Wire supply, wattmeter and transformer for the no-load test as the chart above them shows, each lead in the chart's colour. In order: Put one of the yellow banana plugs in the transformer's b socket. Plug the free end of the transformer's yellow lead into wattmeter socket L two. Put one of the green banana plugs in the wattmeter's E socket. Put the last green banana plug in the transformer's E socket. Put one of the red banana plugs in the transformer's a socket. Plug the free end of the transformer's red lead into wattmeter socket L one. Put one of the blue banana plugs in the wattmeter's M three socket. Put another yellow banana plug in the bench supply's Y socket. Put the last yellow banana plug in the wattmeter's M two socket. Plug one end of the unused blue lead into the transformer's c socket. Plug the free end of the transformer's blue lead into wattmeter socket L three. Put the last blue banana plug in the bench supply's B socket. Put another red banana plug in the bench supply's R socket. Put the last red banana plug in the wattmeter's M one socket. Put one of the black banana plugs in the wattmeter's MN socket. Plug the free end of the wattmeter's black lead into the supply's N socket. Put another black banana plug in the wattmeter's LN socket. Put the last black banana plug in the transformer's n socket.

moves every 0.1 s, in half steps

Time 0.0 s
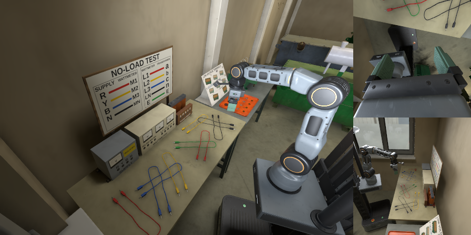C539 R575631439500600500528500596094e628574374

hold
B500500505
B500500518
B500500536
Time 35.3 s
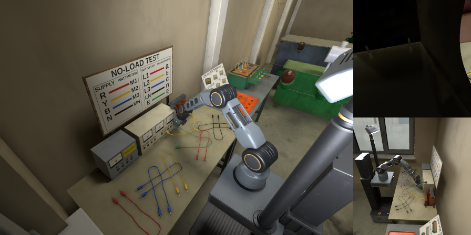C539 R502707483471593523562500579014e555606420

R501498499
R501498499
R508478494
R518458484500498500500
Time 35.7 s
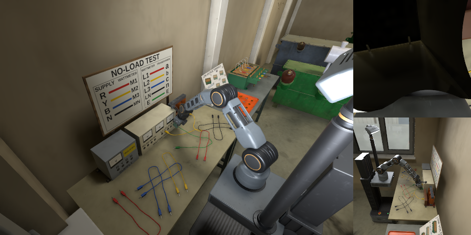C539 R503705482471593523562500579022e556604419

R524450463500492500500
R527456440500480500500
R516476416500464500500
R503496398499450499500
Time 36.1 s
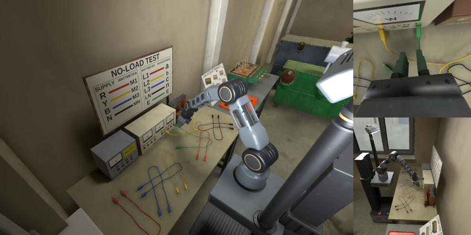C539 R508696470467592519550500587022e561593411

R497510390500444497500
R497514390499444499500
R497522398499448499500
R496528414499454499500
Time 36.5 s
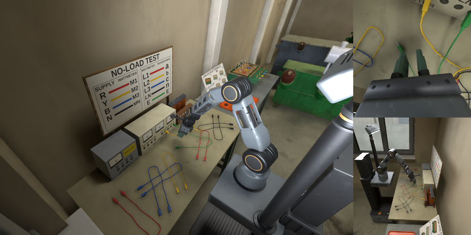C539 R507698450463593506517500599022e562589404

R497530445500470500500
R501526473499486501500
R500518489497494500500
R500510494
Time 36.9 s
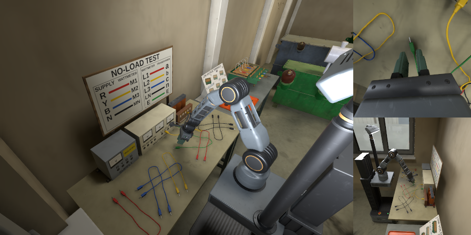C539 R507704440462593499498500600022e559590404

R500504497500498500500
hold
hold
hold
hold
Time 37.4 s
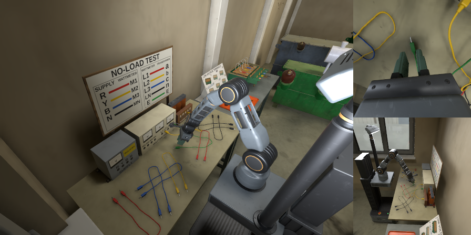C539 R507705440462593499497500600022e559590404

R500516500500498500500
R499534501500494500500
R499548501500492500500
R499550501500492500500
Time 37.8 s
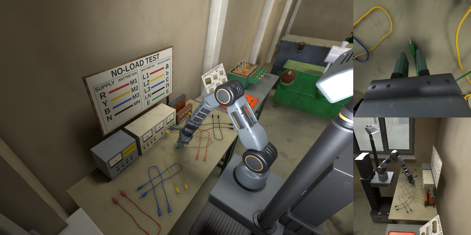C539 R506712440462593497493500600022e556594408

R500540500
R500526500
R500512500
R500504500
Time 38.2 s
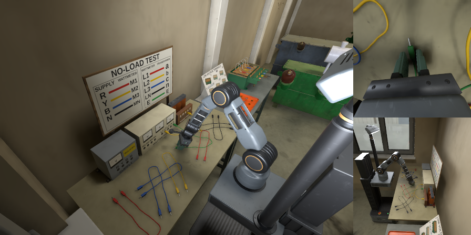C539 R506717440462593497491500600022e554598411

R500502500
hold
hold
R500500500500500500478
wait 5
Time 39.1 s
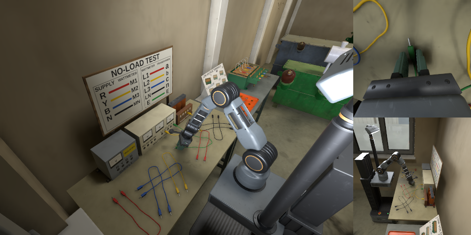C539 R506717440462593497491500600022e553598411

hold
hold
hold
hold
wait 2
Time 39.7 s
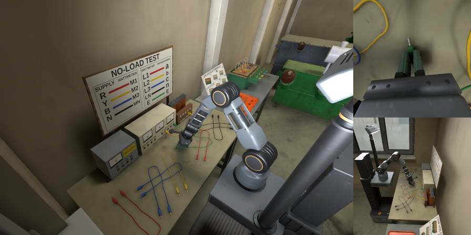C539 R506717440462593497491500600011e553598411

R500472500
R502444507500502500500
R509426525500512500500
R520428549500522500500
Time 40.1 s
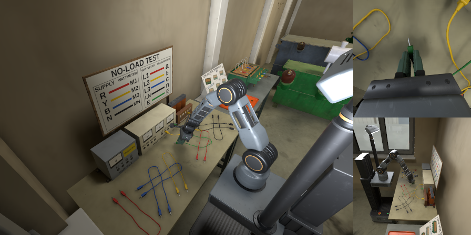C539 R507706443462593499497500600011e558593407

R532448580500534500500
R540472604500544500500
R546488615500550500500
R549492617500552500500
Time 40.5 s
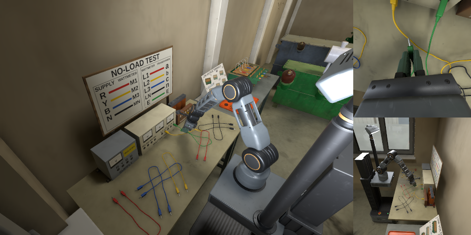C539 R516700465464593510529501596011e565591410

R549494617503552500500
R541500616503550500500
R520518601500540500500
R498538584500528500500
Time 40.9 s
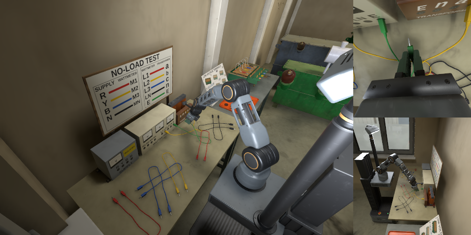C539 R523700486469593520556501583011e567598420

R486540553503514500500
R482532527
R488518510
R493510504500500500500
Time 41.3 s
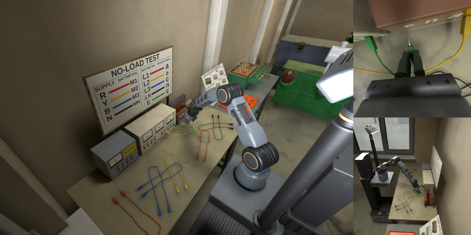C539 R521707494470593523562500579011e564606425

hold
R499502499
hold
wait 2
R500498503
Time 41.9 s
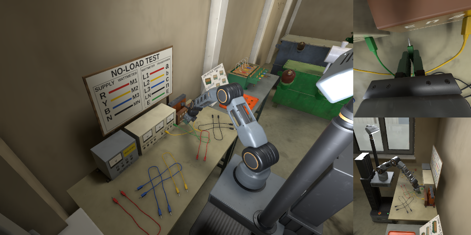C539 R520707494470593523562500579011e564606425

R499498507
R497498511
R497500511
R496500510
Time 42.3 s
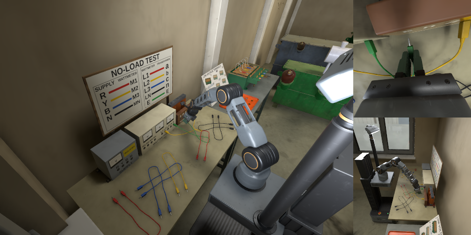C539 R520707496471593523562500579011e564607426

R493498510
R493498510
R493500507
R492500509
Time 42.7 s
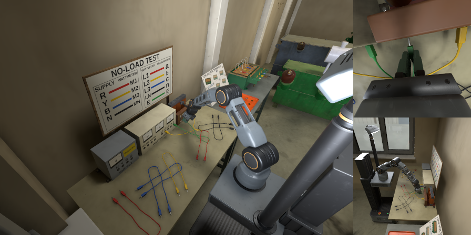C539 R519707498471593523562500579011e563609427

R490500507
R489500509
R485500513
R483502512
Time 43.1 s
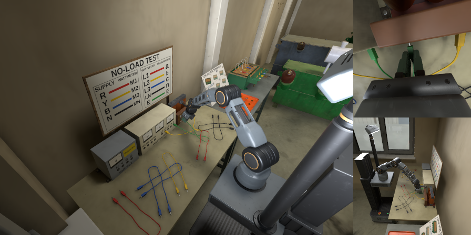C539 R517707499471593523562500579011e562610428

R488502510
R486502512
R482502513
R481502515
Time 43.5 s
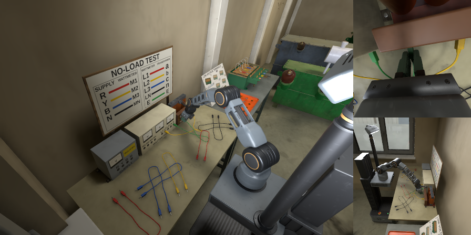C539 R516707500472593522562500579011e562611428

R478502518
R478502518
hold
R499502501501500501500
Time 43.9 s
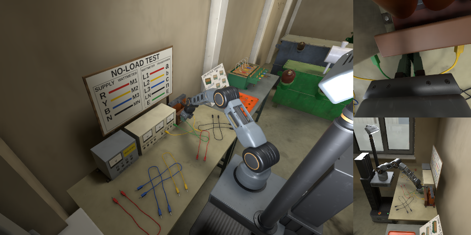C539 R515707501472593522562500579011e561613429

hold
hold
hold
hold
hold
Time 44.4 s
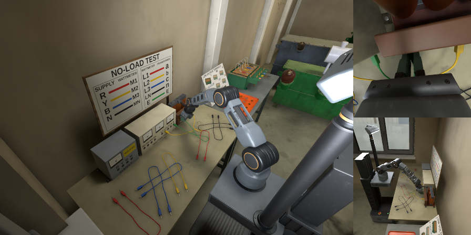C539 R515707501472593522562500579011e561612428

R497500500503500503500
R497498500503500503511
hold
hold
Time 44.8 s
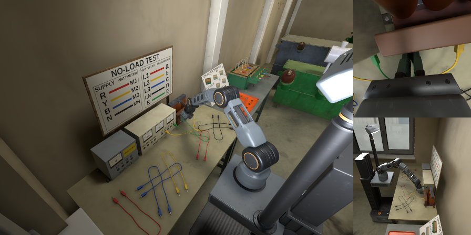C539 R515707501471593523562500579011e561611428

hold
hold
hold
R501496499
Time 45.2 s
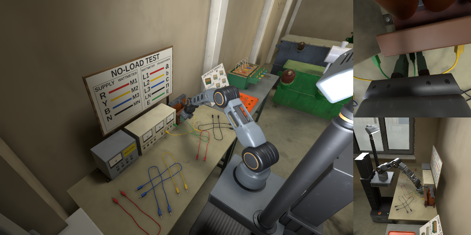C539 R515706501471593523562500579022e561611428

R510478493
R518458484
R530450465500490500500
R538454445499476499500
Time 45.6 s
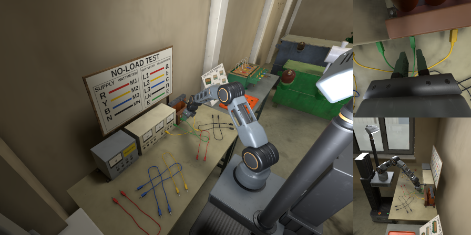C539 R520698495469593522558500582022e564604424

R538472428499458499500
R532490417499444499500
R527502413499436499500
R526504412499434499500
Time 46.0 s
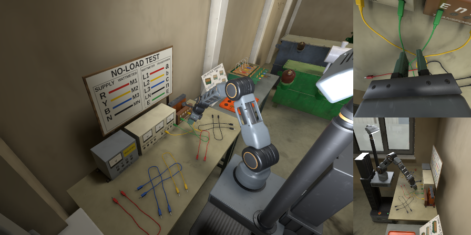C539 R526696478464593508520499598022e570594417

R526506412497434500500
R529506411497436500500
R530504413500436500500
R529504411500434500500
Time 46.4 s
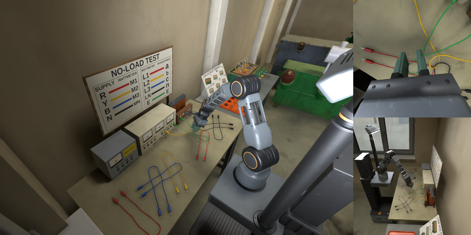C539 R532697459464593491474499596022e573589412

R529504411499434499500
R530504413499434499500
R530502413499436499500
R530504413499436499500
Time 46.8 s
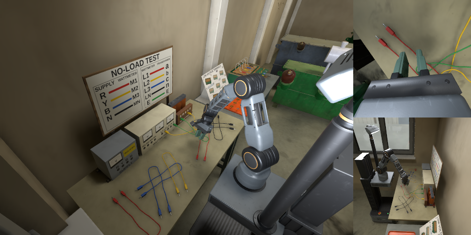C539 R539697441472593475432500574022e575585406

R532506414499436499500
R532508417497436500500
R528514424497442500500
R524522437500452500500
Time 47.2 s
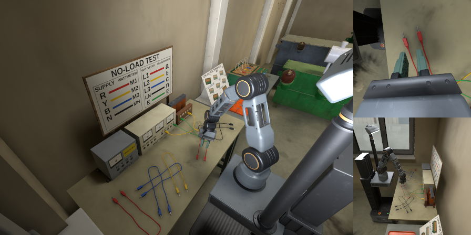C539 R544699425484593466409500542022e575583402

R517526458500468500500
R509524479499484499500
R503518491499494499500
R500508497500498500500
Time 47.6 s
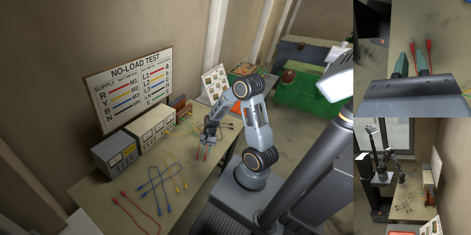C539 R547704419490593464404500527022e572584403

R500502500
hold
hold
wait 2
R503516500500502500500
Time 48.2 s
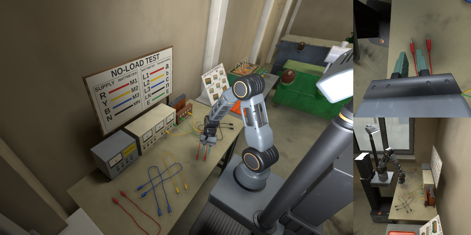C539 R547704419490593464404500527022e572584403

R503534500500506500500
R503548500500508500500
R501550501500506500500
R501540501500504500500
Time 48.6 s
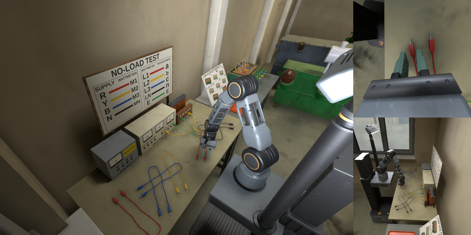C539 R547713419488593464405500531022e569589410

R501526501
R500514500
hold
hold
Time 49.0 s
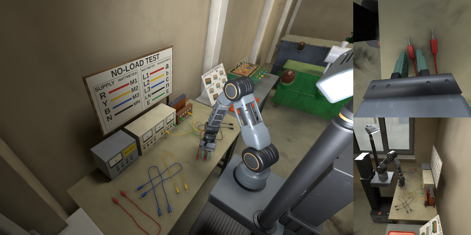C539 R547717420488593464405500532022e567592413

R500500500500500500478
hold
hold
hold
hold
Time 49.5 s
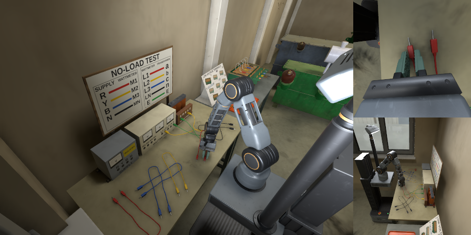C539 R547717420488593464405500532012e567592413

hold
hold
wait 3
R500474500
R499446504500504500500
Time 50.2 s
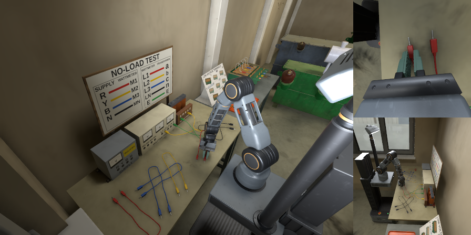C539 R547717420488593464405500532011e568591411

R496430521500514500500
R494430541500528500500
R491450565500544500500
R485474582500556500500
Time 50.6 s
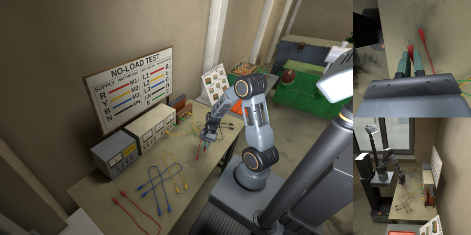C539 R546702428481593468413500550011e575584404

R484492595500564500500
R484496598500566500500
R484496598500566500500
R484496598501566501500
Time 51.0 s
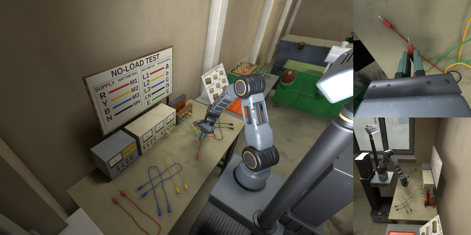C539 R543700446470593477441501580011e576587411

R487498598503566500500
R487496598503566500500
R487496598500564500500
R487496598500566500500
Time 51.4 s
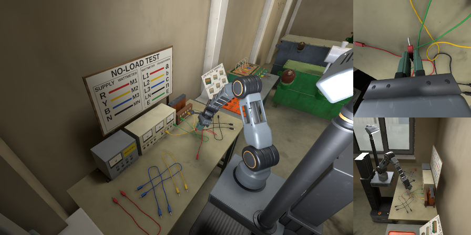C539 R540699469463593496491501600011e576592416

R489496599503566500500
R487496598503566500500
R487498598501564501500
R484504595501562501500
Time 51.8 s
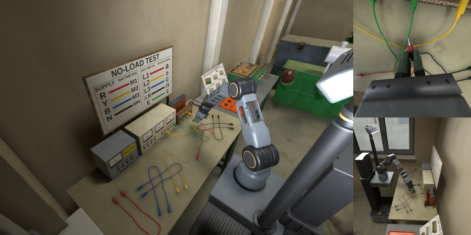C539 R537699490465593514539501592011e575598423

R475522584503548500500
R467538570503532500500
R469540545501516499500
R478530523500506500500
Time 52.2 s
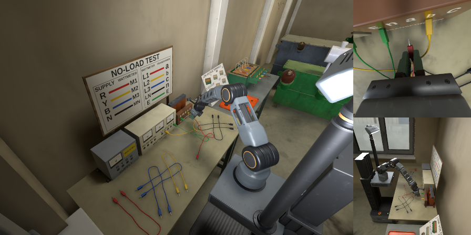C539 R531705505471593523561500579011e570609430

R489516509
R494508503
hold
R497500500
